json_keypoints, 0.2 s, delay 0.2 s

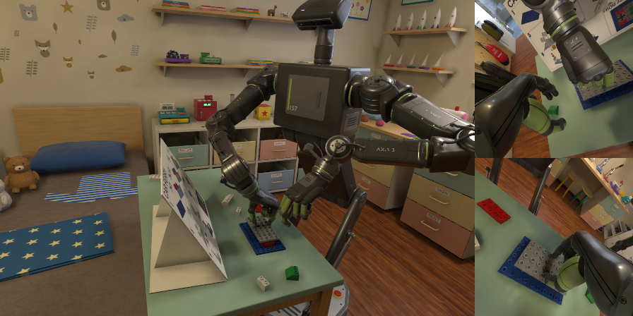R 375 76 52, 1 1 -100, -91 41 -1, 21, tips 16 22 124, 14 71 125, 6 45 63, -10 43 56, -22 42 51. L 375 193 126, -1 0 -100, -95 31 1, 46, tips 15 -16 124, 23 -77 126, 6 -77 125, -10 -40 66, -21 -39 60. Base. Camera 977 559 553, -66 -67 -35, -72 69 4
{"right": {"points": [373.4, 74.4, 172.3, 393.8, 67.3, 52.5, 356.5, 83.9, 52.1], "thumb": [15.9, 21.9, 124.3], "index": [14.2, 70.8, 125.0], "middle": [6.1, 44.6, 62.5], "ring": [-9.9, 42.7, 56.4], "little": [-21.6, 41.8, 51.1]}, "left": {"points": [375.9, 192.6, 246.2, 343.5, 203.4, 126.5, 406.5, 182.7, 125.9], "thumb": [14.9, -16.0, 124.4], "index": [23.5, -77.3, 125.7], "middle": [6.3, -77.2, 125.3], "ring": [-10.1, -40.3, 66.1], "little": [-21.0, -39.0, 59.8]}, "base": [0.0, 0.0, 0.000]}

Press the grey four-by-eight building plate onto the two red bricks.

{"right": {"points": [372.9, 75.7, 163.2, 386.2, 71.8, 43.3, 362.8, 82.3, 43.1], "thumb": [18.9, 55.8, 112.4], "index": [20.2, 39.2, 113.0], "middle": [6.1, 44.6, 62.9], "ring": [-10.0, 42.8, 56.9], "little": [-21.5, 41.9, 51.4]}, "left": {"points": [376.3, 192.8, 245.9, 343.9, 203.7, 126.2, 406.8, 183.1, 125.6], "thumb": [15.0, -16.0, 124.4], "middle": [6.2, -77.7, 125.2], "little": [-20.7, -39.0, 59.9]}, "base": [0.0, -0.1, 0.000]}
